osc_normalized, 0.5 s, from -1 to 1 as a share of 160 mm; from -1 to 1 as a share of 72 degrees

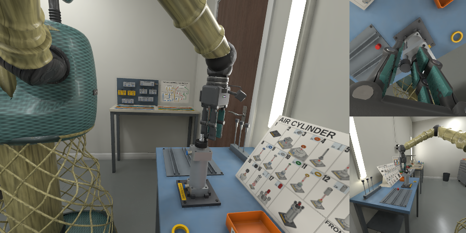R 672 -394 219, 0 0 -100, -79 -61 0, 26. Base. Camera 471 -862 376, 16 96 -22, 99 -15 6

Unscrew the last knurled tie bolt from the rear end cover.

[-0.001, -0.006, 0.001, 0.002, -0.001, -0.030, 0.79, 0.000, 0.000, 0.000]
